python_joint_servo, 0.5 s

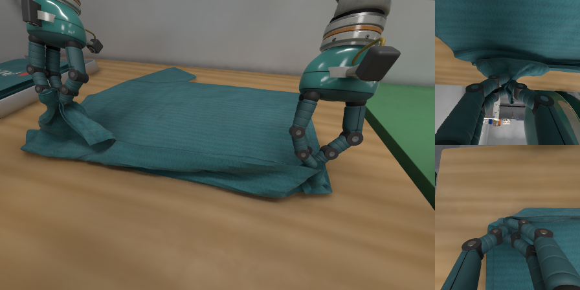R joints 78 22 -71 69 97 -104 -39, 386 -37 66, -48 -11 -87, -21 98 -1, 0, tips 0 -5 145, 12 8 147, -12 -6 143. L joints 53 80 -58 93 -72 106 -53, 302 411 110, -57 -12 -81, 22 -98 0, 0, tips 0 8 146, 12 -4 148, -12 -5 147. Torso joints 488. Base. Head 25 45. Camera 182 34 248, 64 30 -71, 42 -91 0
right.servo_j([1.364, 0.389, -1.234, 1.206, 1.700, -1.815, -0.686])
right.gripper.move(0.000)
right.move_thumb(0.000, -0.005, 0.145)
right.move_index(0.012, 0.008, 0.147)
right.move_middle(-0.012, -0.006, 0.143)
left.servo_j([0.933, 1.405, -1.009, 1.615, -1.248, 1.842, -0.924])
left.gripper.move(0.000)
left.move_thumb(0.000, 0.008, 0.146)
left.move_index(0.012, -0.004, 0.148)
left.move_middle(-0.012, -0.005, 0.147)
torso.move(0.488)
base.move(0.000, 0.000, 0.000)
head.move(0.436, 0.784)

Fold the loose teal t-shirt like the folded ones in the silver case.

right.servo_j([1.381, 0.329, -1.244, 1.054, 1.676, -1.815, -0.780])
right.move_thumb(0.000, 0.008, 0.138)
right.move_index(0.012, -0.005, 0.141)
right.move_middle(-0.012, -0.010, 0.141)
left.servo_j([0.982, 1.264, -1.038, 1.375, -1.339, 1.868, -1.029])
left.move_thumb(0.000, -0.009, 0.137)
left.move_index(0.012, 0.010, 0.141)
left.move_middle(-0.012, 0.009, 0.140)
